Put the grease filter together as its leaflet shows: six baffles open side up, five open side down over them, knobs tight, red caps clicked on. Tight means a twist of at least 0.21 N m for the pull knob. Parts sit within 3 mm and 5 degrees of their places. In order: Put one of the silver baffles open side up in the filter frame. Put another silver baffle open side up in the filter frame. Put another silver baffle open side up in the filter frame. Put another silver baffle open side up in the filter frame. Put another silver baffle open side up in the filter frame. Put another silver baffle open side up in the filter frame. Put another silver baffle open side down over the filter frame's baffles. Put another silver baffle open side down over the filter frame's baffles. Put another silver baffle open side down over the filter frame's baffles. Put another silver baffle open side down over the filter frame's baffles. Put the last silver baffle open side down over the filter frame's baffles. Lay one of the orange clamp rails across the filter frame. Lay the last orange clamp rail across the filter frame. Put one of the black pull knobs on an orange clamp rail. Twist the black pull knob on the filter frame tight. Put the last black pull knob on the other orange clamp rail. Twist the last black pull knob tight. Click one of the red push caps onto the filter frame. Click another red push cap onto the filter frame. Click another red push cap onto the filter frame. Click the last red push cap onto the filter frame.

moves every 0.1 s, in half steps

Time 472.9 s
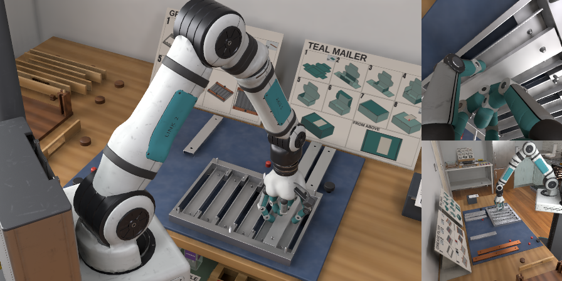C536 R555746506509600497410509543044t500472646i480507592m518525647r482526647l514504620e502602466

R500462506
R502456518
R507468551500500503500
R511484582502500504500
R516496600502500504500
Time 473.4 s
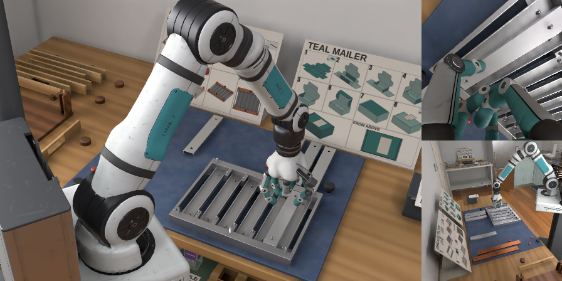C536 R557738516507600498410508543044t500472646i480507592m518525647r482526647l514504620e501603468

R516498603502500504500
R515498601502500504500
R515496601503500503500
R515496601503498503500
R515498601504498504500
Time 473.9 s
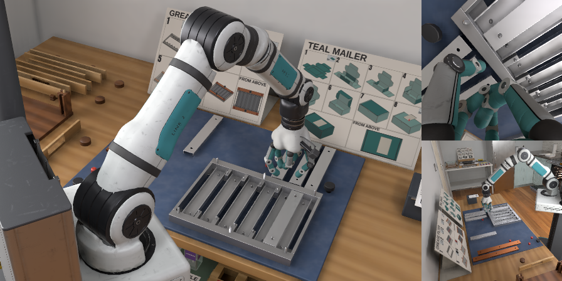C536 R561738544504600498410504543044t500472646i480507592m518525647r482526647l514504620e505615482

R516498603504500504500
R515500601503500503500
R513506592503500503500
R511516576503500503500
R509526546
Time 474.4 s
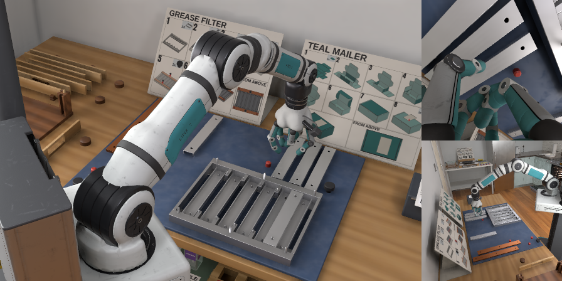C536 R565740570500600500409500542044t500472646i480507592m518525647r482526647l514504620e510634495

R503532520
R499520504
R499506499
hold
R500498497
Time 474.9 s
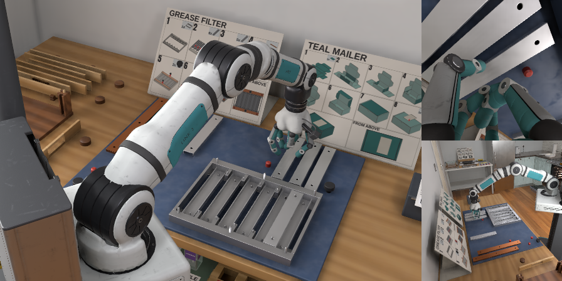C536 R565745573500600500410500543044t500472646i480507592m518525647r482526647l514504620e511638498

R500500497
R498510496500498500500
R500520494
R500526494
R500524497
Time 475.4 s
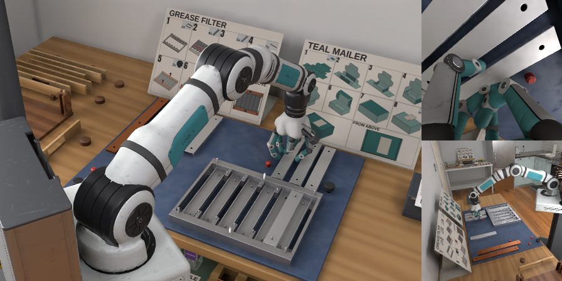C536 R565750572500600500409500542044t500472646i480507592m518525647r482526647l514504620e511640498

R500512497
hold
hold
R497498497
Rt500508500m497495499r503494499
hold
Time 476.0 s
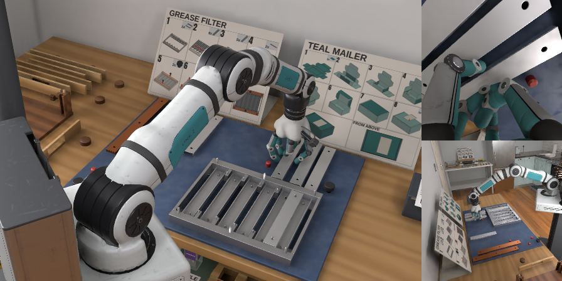C536 R565751572500600500409500542042t500473646i480507592m517525647r483525647l514504620e511641499

Rm497495500r503495500
Rt500508499m497495500r503495499
R500498497t500512497m497494500r504493499
Rt500515495m497492498r505492498
Rt500518492m496490497r505491497
Rt500519490m495488495r505488495
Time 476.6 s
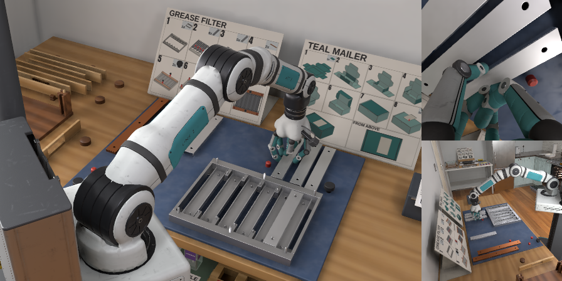C536 R565751572500600500409500542035t500478648i480507592m515523649r485523648l514504620e511641499

Rt500517491m496487495
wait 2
R499488499
R497472497
R498446496
R495430487
R487438458499500499500
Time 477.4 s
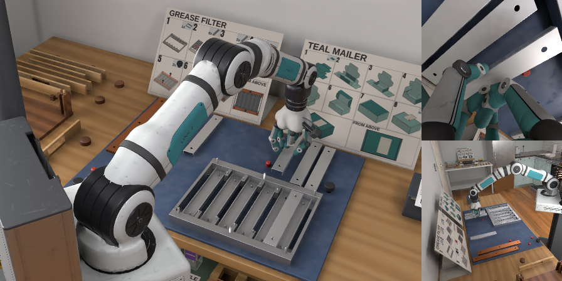C536 R565741572500600500409500542035t500478648i480507592m516523649r485523648l514504620e510635496

R475460427497500497500
R467480406497500494500
R464492401497500492500
R464496398496500493500
R464498398496500493500
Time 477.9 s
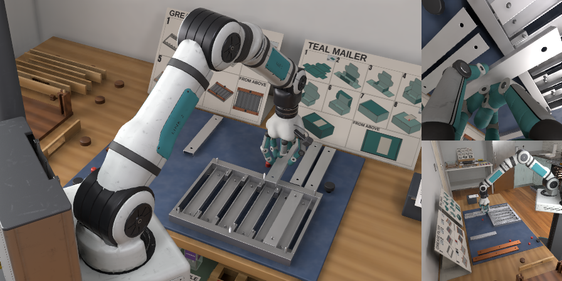C536 R557736549506600498409506542035t500478648i480507592m516523649r485523648l514504620e503614484

R464498398496500493500
R463498399497500494500
R464498398497502494500
R466500399496502493500
R469504413496500493500
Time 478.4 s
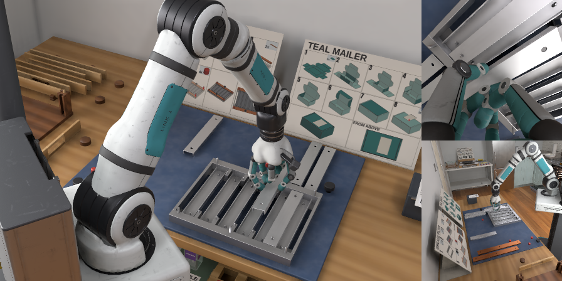C536 R548737522512599495410513542035t500478648i480507592m516523649r485523648l514504620e495601470

R474512429
R483522454497500497500
R492528476
R497520492
R500506494
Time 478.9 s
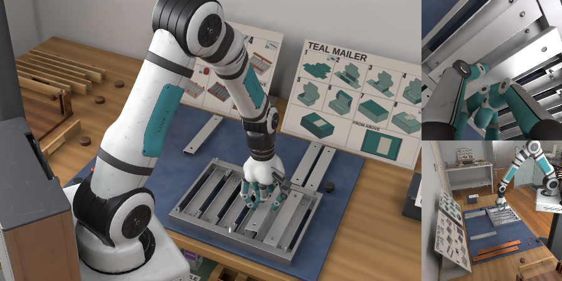C536 R544742512515599493411516542035t500478648i480507592m516523649r485523648l514504620e494600468

hold
R500498497
hold
R499506499501502501500
R497516497
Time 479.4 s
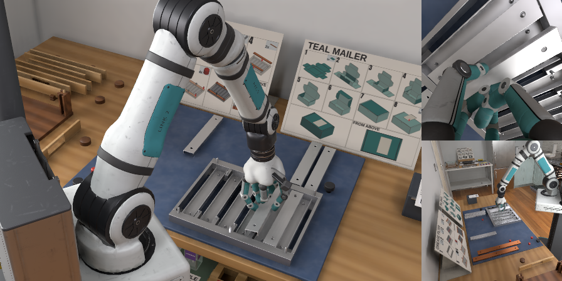C536 R544743511514599494411516542035t500478648i480507592m516523649r485523648l514504619e494600468

R498522496
R500520497
hold
R500502497
hold
hold
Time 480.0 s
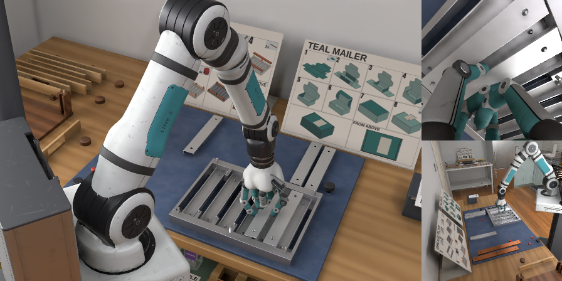C536 R544747511514599494411515543035t500478648i480507592m516523649r485523648l514504619e496602470

Rt500492498m500499500r500499500
Rm500499500r500499500
Rt500492498m499500500r501500500
Rt500490500
Rt500495501
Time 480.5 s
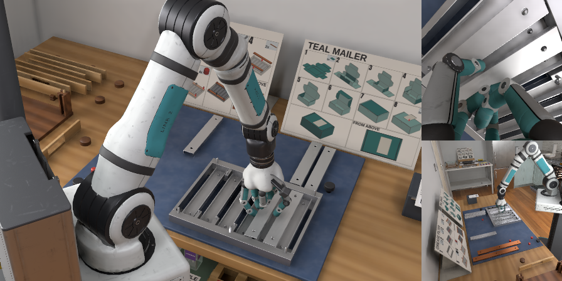C536 R544747511514599494411515543042t500469646i480507592m515523649r485524649l514504619e496602470

Rt500498502m500498499
R500498497
Rt500499502m500499500r500499500
Rt500499502m501499500r499498499
Rm501498500
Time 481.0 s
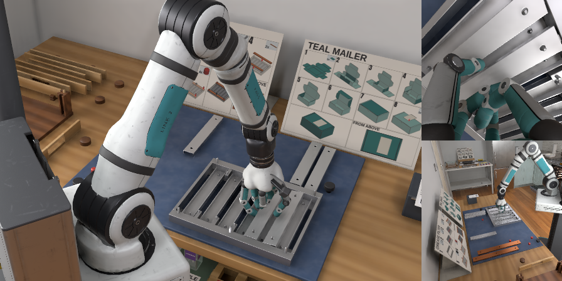C536 R544747511514599494411515543042t500469648i480507592m516523649r485524649l514504619e496602470

Rt500499501r499497499
Rt500499500m500497499
Rt500499499
R500496497
R500486497
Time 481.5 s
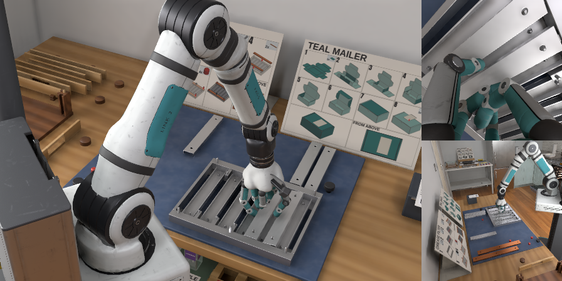C536 R544747511514599494411515543042t500469648i480507592m516523649r484523648l514504619e496602470

R500474500
R496462507t500499501m499500500r501500500
R488456522r502501500
R472468553500500503500t500501500m501502500r500502500
R459486582502500504500t500502499m502502499r498502499
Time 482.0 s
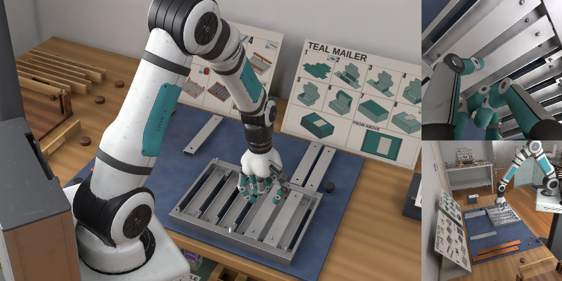C536 R541738517513599494411515543042t500468648i480507592m515523648r486523648l514504619e492599469

R454498596503500506500t500503499
R451498596503500506500t500502499m502502499r498501499
R451496596503500506500r498501499
R451498596503498506500
R451498596503498506500
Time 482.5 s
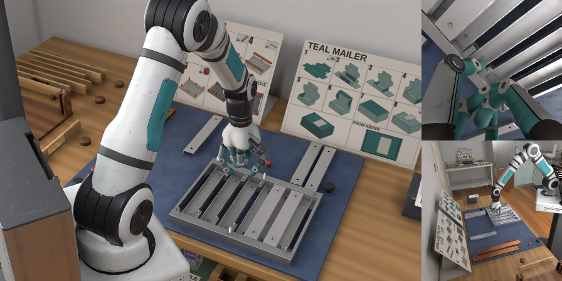C536 R527738546509600496410510542044t500471647i480507592m518525647r482525646l514504620e488607484

R451498596503500506500
R452498598503500506500
R452498598504498504500
R451498596504498504500
R451498596503500506500
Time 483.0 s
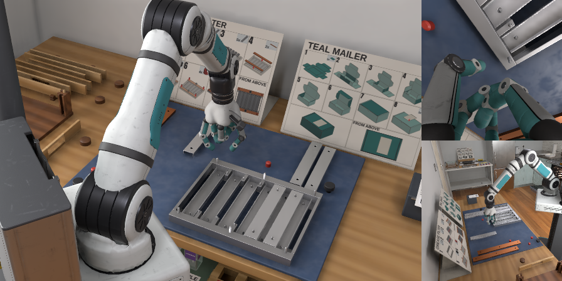C536 R515738570505600497409506542044t500471647i480507592m518525647r482525646l514504619e485615494

R451498596503500506500
R451498596504498504500
R456504588504498504500
R463514575503500506500
R475528548
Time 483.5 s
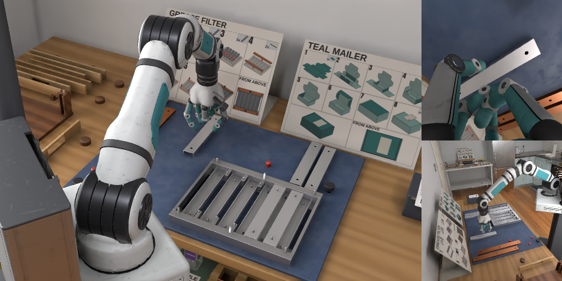C536 R503740595501600499409501541044t500471647i480507592m518525647r482525646l514504619e481631507

R489534520
R497522503503500500500
R499506499
hold
hold
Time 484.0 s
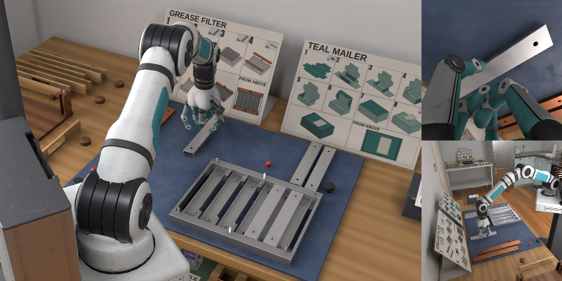C536 R501745598500600500409500541044t500471647i480507592m518525647r482525646l514504619e481635510

R501510499
R503522497501500501500
R503526497
R500520497
R500512497
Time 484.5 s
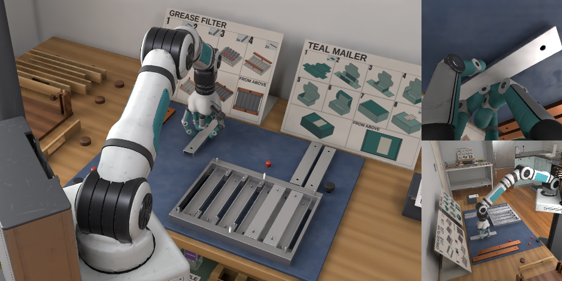C536 R502750598500600500409500541044t500471647i480507592m518525647r482525646l514504619e482638511

hold
hold
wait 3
R498496496
hold
hold
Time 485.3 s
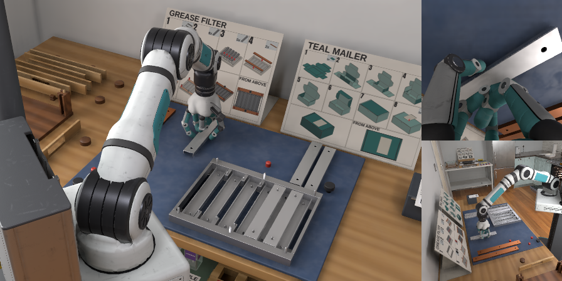C536 R502751598500600500409500541044t500471647i480507592m518525647r482525646l514504619e482638511

hold
Rt500509499m496495499r504495500
Rt500509499
Rt500507500
Rt500507499m498495499r503495499
Rt500511498m497493499r503493499
Rt500514495m497492498r504491498
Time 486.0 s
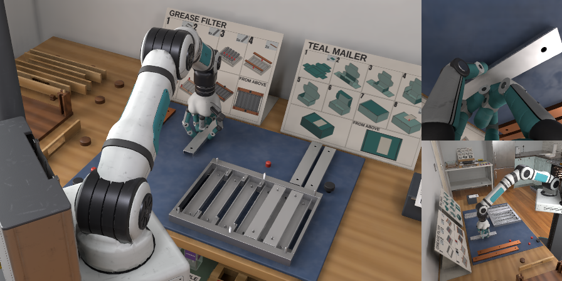C536 R502750598500600500409500541036t500477648i480507592m515522648r485522648l514504619e482638511

Rt500517493m497491498r504490497
Rt500519490m496489496r504488495
Rt500518490m496487494r503488495
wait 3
R500486497
R500470497
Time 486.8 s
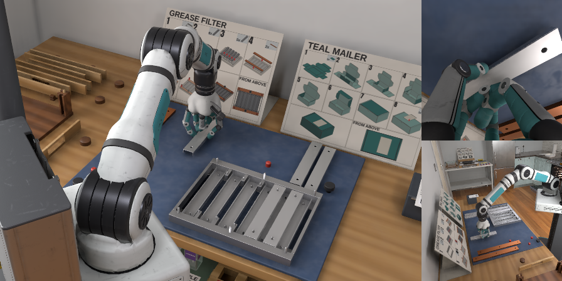C536 R502749598500600500409500541035t500478648i480507592m515522648r485522648l514504619e482637511

R501446496
R504432487
R513438460500500497500
R525460427498500496500
R532480407497500494500
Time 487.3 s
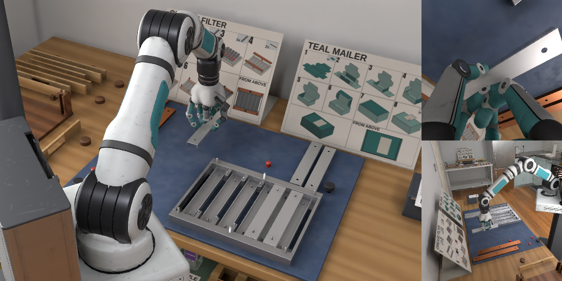C536 R506736588502600500409502541035t500478648i480507592m515522648r485522648l514504619e481625503

R535492401497500494500
R536498400497502494500
R536496400497500494500
R535496398496500496500
R535498398496500496500
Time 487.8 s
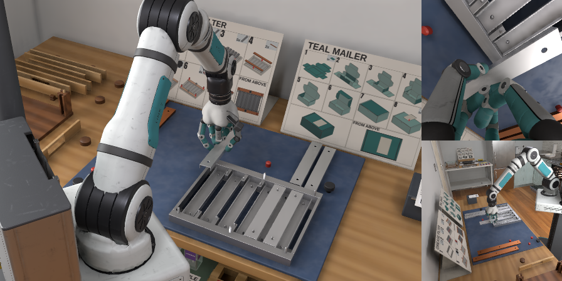C536 R516736561506600498409507542035t500478648i480507592m515522648r485522648l514504619e484610489

R536498400497500494500
R536498400497500494500
R535498398497500494500
R535498398497500494500
R536496400497502494500
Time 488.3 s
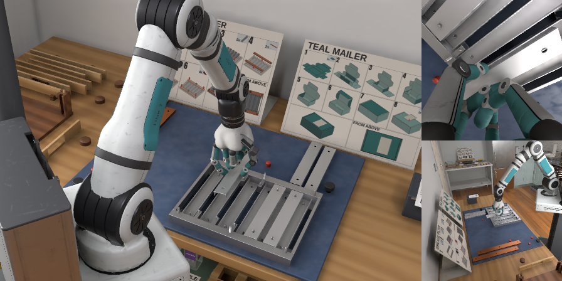C536 R526736535511599496410512541035t500478648i480507592m515522648r485522648l514504619e485601476

R535498401497502494500
R530504413497500494500
R525512430497500494500
R515522454
R508528474
